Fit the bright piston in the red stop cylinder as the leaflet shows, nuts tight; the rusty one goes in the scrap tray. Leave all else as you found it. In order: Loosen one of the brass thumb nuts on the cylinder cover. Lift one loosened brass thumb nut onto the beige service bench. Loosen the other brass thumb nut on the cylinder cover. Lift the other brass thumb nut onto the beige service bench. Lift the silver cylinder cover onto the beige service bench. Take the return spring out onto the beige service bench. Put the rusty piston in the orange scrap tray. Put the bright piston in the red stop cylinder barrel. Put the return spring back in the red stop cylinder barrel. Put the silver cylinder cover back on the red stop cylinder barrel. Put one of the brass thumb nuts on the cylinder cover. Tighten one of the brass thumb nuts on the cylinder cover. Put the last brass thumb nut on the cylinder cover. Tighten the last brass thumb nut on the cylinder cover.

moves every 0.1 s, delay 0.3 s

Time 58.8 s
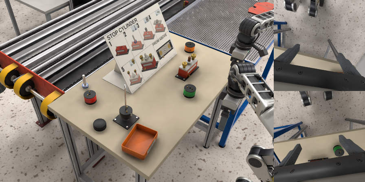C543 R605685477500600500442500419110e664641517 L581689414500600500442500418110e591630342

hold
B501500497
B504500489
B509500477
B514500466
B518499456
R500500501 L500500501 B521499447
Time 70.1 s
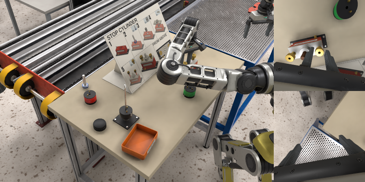C543 R651685549500600500401500484110e721641535 L557705516500600500403500477032e529664452

L500500500500555500500
L500500500500555500500
L500500501500555500500
L500500500500555500500e500503502
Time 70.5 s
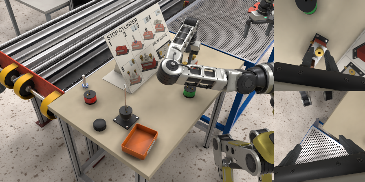C543 R651685549500600500401500484110e721641535 L557704516500600500424500565032e529663452

L500500500499555500500
L500500500499555500500
L500500500500554500500
L500500500500554500500
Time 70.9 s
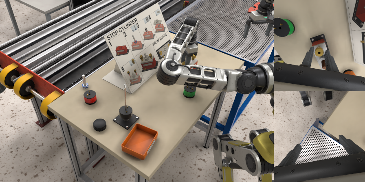C543 R651685549500600500401500484110e721641535 L558705516500600499498501600032e529664452

L500500500500555500500
L500500500500555500500
L500500500500551500500e499505501
L500500500500532500500
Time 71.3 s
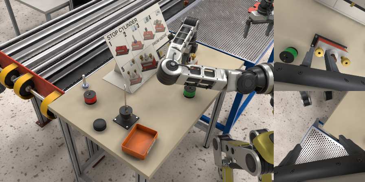C543 R651685549500600500401500484110e721641535 L558704516500600500565500576032e529664452

hold
L500500500500502500500
L500500500500500500468
hold
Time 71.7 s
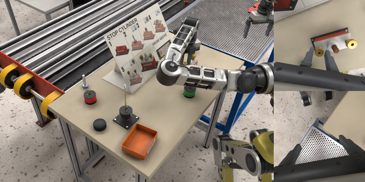C543 R651685549500600500401500484110e721641535 L558705516499600500593500536032e529665452

hold
hold
L500500500500496500500
L500500500500477500500
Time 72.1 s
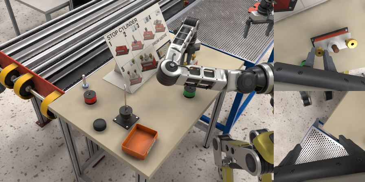C543 R651685549500600500401500484110e721641535 L558705516500600500593500536024e529665452

L500500500500456500500
L500500500500447500500
L500500500500445500500
L500500500501445500500
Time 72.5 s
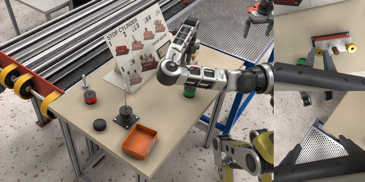C543 R651685549500600500401500484110e721641535 L558705516500600500575500566024e529665452

L500500500501445500500
L500500500500445500500
L500500500500445500500e500501501
L500499500500445501500
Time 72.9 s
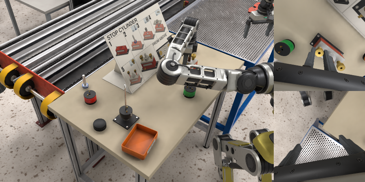C543 R651685549500600500401500484110e721641535 L558705516500600500502500600024e529664452

L500499500500445501500
L500499500501445501500
L500499500501445500500
L500499500501445500500
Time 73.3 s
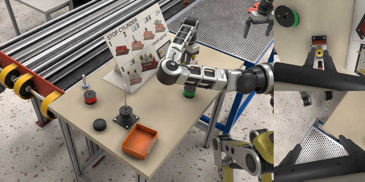C543 R651685549500600500401500484110e721641535 L558705516500600499420500560024e529663452

L500499500500445501500e500501502
L500499500500445501500
L500499500501445500500
L500499500501445501500
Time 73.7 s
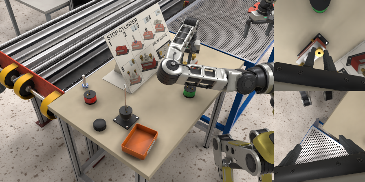C543 R651685549500600500401500484110e721641535 L558704516500600500400500491024e529663452

L500499500500445501500
L500499500500445500500
L500499500500445500500
L499499500500445500500e500501501
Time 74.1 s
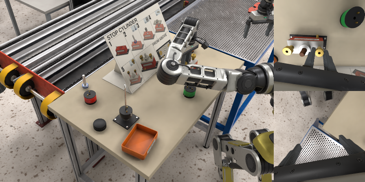C543 R651685549500600500401500484110e721641535 L558704516500600500440500420024e529663452

L499499500500445500500
L499499500500445501500
L500499500500449501500
L500499500501468500500
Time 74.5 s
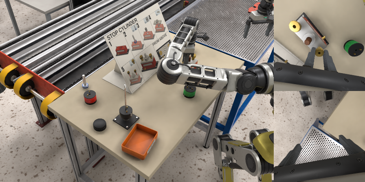C543 R651685549500600500401500484110e721641535 L558704516500600500519500402024e529663452

L499499500501489500500
hold
L499499500500500501500
hold
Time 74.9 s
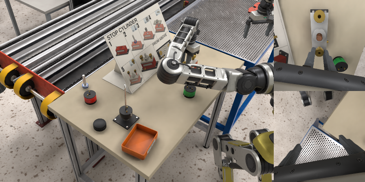C543 R651685549500600500401500484110e721641535 L558704516500600500563500422024e529662451

hold
L500499500500500501510
L499499500500500501509
hold
L500500500
L501501500500504500500
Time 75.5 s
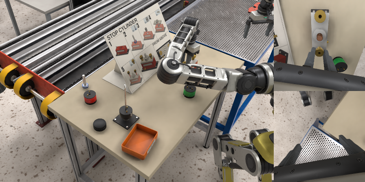C543 R651685549500600500401500484110e721641535 L558704516500600500564500423033e529662451

L500501500500524500500
L500500500500544500500
L500500500499553500500e499503501
L500500500499555500500
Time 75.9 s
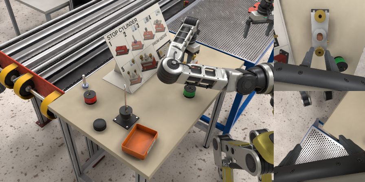C543 R651685549500600500401500484110e721641535 L558704516500600500558500418033e529662451

L500501500499555499500
L500500500500555499500
L500500500500555500500
L500500500500555500500
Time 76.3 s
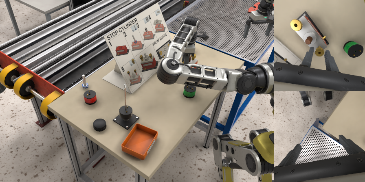C543 R651685549500600500401500484110e721641535 L557704516499600500482500402033e529663452

L500500500499555500500
L500500500499555500500e499503501
L500500500500555500500
L500500500500554500500
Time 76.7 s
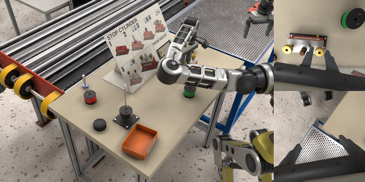C543 R651685549500600500401500484110e721641535 L558704516500600500410500457033e529662452

L500500500500555500500
L500500500499555500500
L500500500499555500500
L500500500500555500500
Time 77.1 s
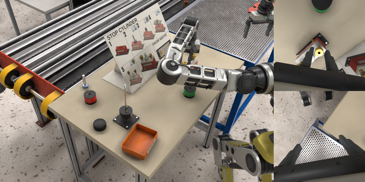C543 R651685549500600500401500484110e721641535 L557704516500600500408500538033e529663452

L500500500500555500500
L500500500500555500500e499505500
L500500500500555500500
L500500500499555500500
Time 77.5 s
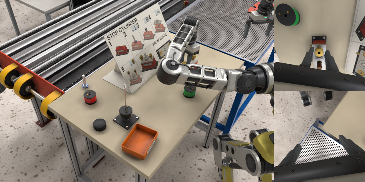C543 R651685549500600500401500484110e721641535 L557704516500600500457500590033e529663452

L500499500500555500500
L500500500500554500500
L500500500500554500500
L500500500499551500500
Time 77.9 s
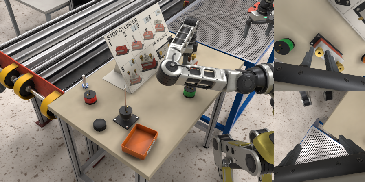C543 R651685549500600500401500484110e721641535 L558704516500600500548500588033e529664452

L500500500500532500500
L500500500500511500500
hold
L500500500500500500468
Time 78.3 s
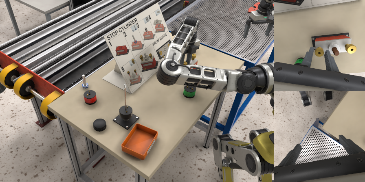C543 R651685549500600500401500484110e721641535 L557704516500600500593500538033e529664452

hold
hold
hold
L500500500500496500500
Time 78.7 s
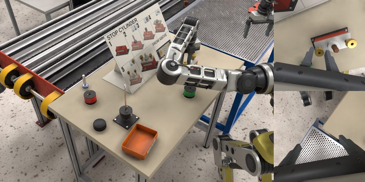C543 R651685549500600500401500484110e721641535 L558704516500600500593500536024e529664452

L500500500500477500500
L500500500500456500500e500501502
L500500500500447500500
L500500500500445500500
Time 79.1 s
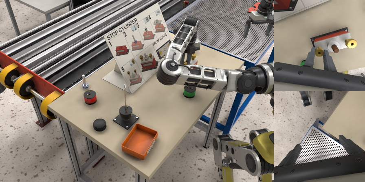C543 R651685549500600500401500484110e721641535 L558704516500600500587500550024e529664452

L500500500501445500500
L500500500501445500500
L500500500500445500500
L500500500500445500500e500501501
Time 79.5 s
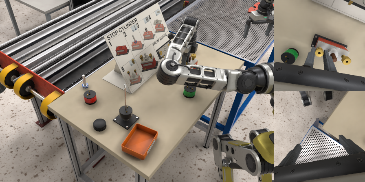C543 R651685549500600500401500484110e721641535 L557704516500600500533500595024e529664452

L500500500501445501500
L500500500501445501500
L500500501500445500500
L500500501501445500500
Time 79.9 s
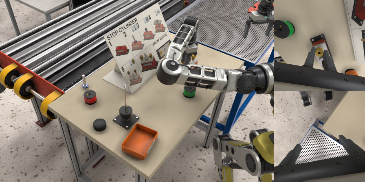C543 R651685549500600500401500484110e721641535 L558704516500600500443500582024e529664452

L500500501501445500500e500502500
L500500501500445501500
L500500501500445501500
L500500501501445501500
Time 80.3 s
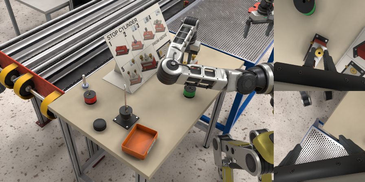C543 R651685549500600500401500484110e721641535 L558704516500600500403500523024e529663452

L499500501501445501500
L499500501501445501500e499502499
L499500501501445501500
L499500500501445501500
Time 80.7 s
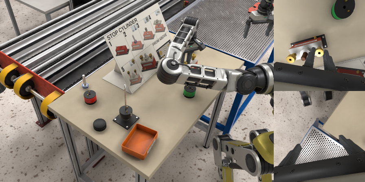C543 R651685549500600500401500484110e721641535 L558704516500600499418500443024e529662452

L499500500501445501500
L499500500500445500500
L499500500500445500500
L499500500500448501500e500500500
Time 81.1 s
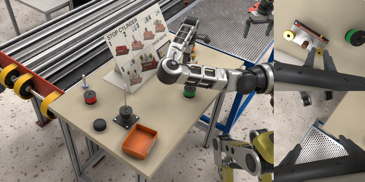C543 R651685549500600500401500484110e721641535 L558704516500600500498500400024e529662452

L499500500500468501500
L499500500500489501500
hold
hold
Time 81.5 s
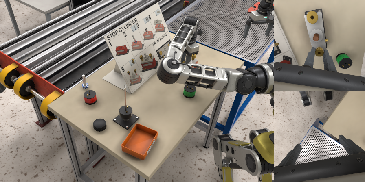C543 R651685549500600500401500484110e721641535 L558704516500600500560500420024e529662452

L499500500500500500510
L499500500500500500508
L500500500500504501500
L500500500500524501500
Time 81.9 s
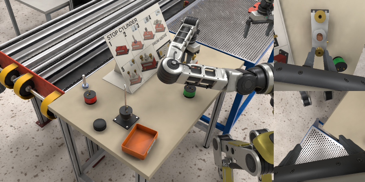C543 R651685549500600500401500484110e721641535 L558704516500600500563500423027e529662451

L500500500500545500500
L500500500500553500500
L500500500500554500500
L500500500500555500500e499504500
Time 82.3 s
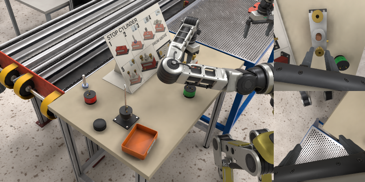C543 R651685549500600500401500484110e721641535 L557704516500600500533500406032e529662451

L500501500499555500500
L500501500499555500500
L501500500499555499500
L501500500499555499500
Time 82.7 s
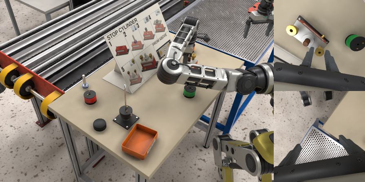C543 R651685549500600500401500484110e721641535 L557704516500600500462500408032e529663452

L500500500500555500500
L499500500500555500500e499505500
L500500500500555500500
L500500500500555500500
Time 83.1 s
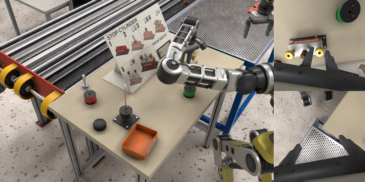C543 R651685549500600500401500484110e721641535 L558704516500600500406500467032e529662452

L500500500500555500500
L500500500499555500500
L500500500499555500500
L500500500500555500500
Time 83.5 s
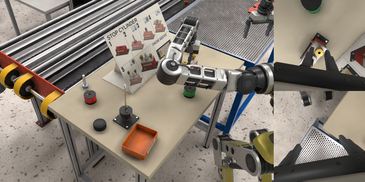C543 R651685549500600500401500484110e721641535 L557704516500600500412500548032e529664452

L500500500500555500500
L500500500500555500500e499504500
L500500500500555500500
L500500500500554500500
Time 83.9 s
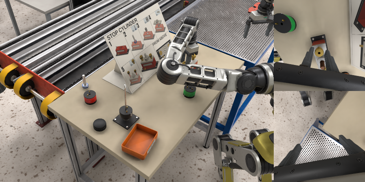C543 R651685549500600500401500484110e721641535 L557704516500600500477500597032e529663452

L500500500500554500500
L500500500499555500500
L500500500499555500500
L500500500500555500500
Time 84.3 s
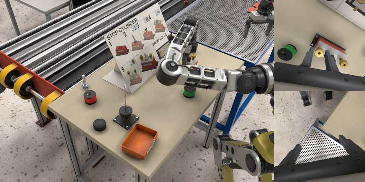C543 R651685549500600500401500484110e721641535 L557704516500600500556500583032e529664452

L500500500500551499500e499505500
L500500500500532500500
L500500500500511500500
hold
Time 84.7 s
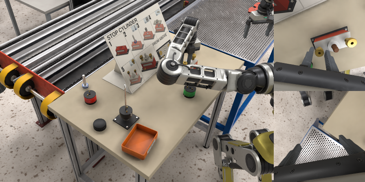C543 R651685549500600500401500484110e721641535 L558704516500600500599500514032e529665452

L500500500500500500468
hold
hold
hold
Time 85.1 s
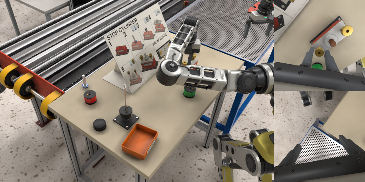C543 R651685549500600500401500484110e721641535 L558704516500600500600500495032e529665452

L500500500500496500500
L500500500500476500500
L500500500500456500500
L500500500500447500500
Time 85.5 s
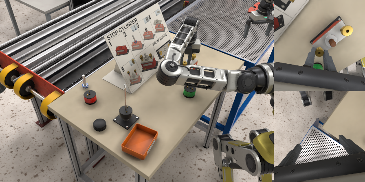C543 R651685549500600500401500484110e721641535 L558704516500600500600500497024e529665452

L500500500500445500500
L500500500500445500500
L500500500500445501500
L500500500500445501500e500501502
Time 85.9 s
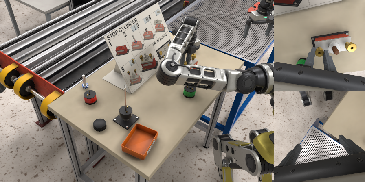C543 R651685549500600500401500484110e721641535 L558704516500600500575500566024e529664452

L500500500501445500500
L500500500501445500500
L500500500500445500500
L500500500500445500500
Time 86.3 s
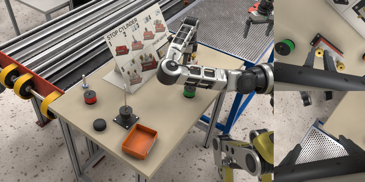C543 R651685549500600500401500484110e721641535 L557704516500600500502500600024e529664452

L500500500500445501500
L500500500500445501500
L500500501501445501500e499502499
L500500501501445501500
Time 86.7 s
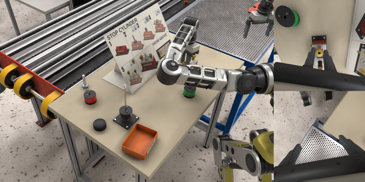C543 R651685549500600500401500484110e721641535 L558704516500600500427500568024e529663452

L500500501501445501500
L500500501501445501500
L500500500500445501500
L500500500500445500500
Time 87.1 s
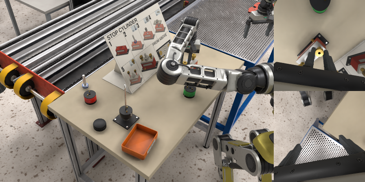C543 R651685549500600500401500484110e721641535 L558704516500600500400500491024e529663452

L499500500500445501500e500500500
L499500500500445501500
L499500500500445501500
L499500500500445501500
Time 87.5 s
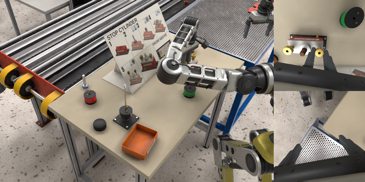C543 R651685549500600500401500484110e721641535 L558704516500600500448500414024e529663452

L499500500501445501500e500501500
L499500500500445501500
L499500500500449501500
L499500500501468501500
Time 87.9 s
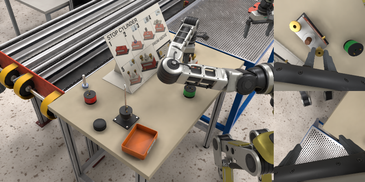C543 R651685549500600500401500484110e721641535 L558704516500600500519500402024e529662451

L499500500500489500500
hold
hold
L499500500500500501510
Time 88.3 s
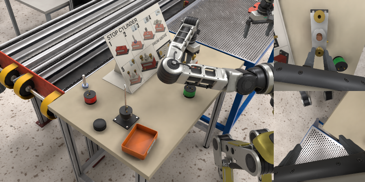C543 R651685549500600500401500484110e721641535 L558704516500600500563499423024e529662451

L499500500500500501509
hold
hold
L501500500500513500500
L501500500500535500500
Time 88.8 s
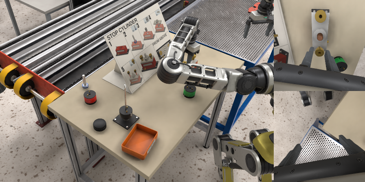C543 R651685549500600500401500484110e721641535 L557704516500600500564500423033e529661451

L500500500500550499500e499504500
L500500500500555499500
L500500500500555500500
L500500500500555500500
